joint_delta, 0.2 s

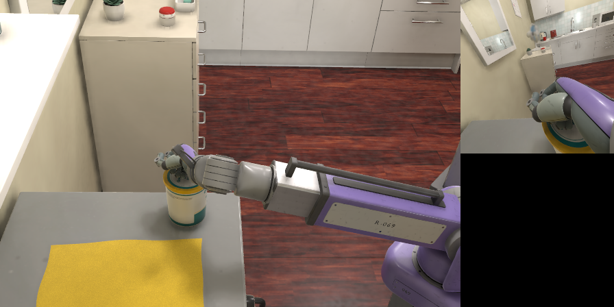R joints 46 104 75 -50 -68 123, 418 -590 994, 43 -67 -61, -84 -54 1, 0, tips 36 65 99, 19 32 75, 5 29 74, -8 26 69, -17 28 62. Torso joints 471. Camera 1023 169 1818, -58 -52 -63, -69 73 3

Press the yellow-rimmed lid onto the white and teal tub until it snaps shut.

R500486496496512518500t499500500i500500501m500500500r499500500l499501502 T499
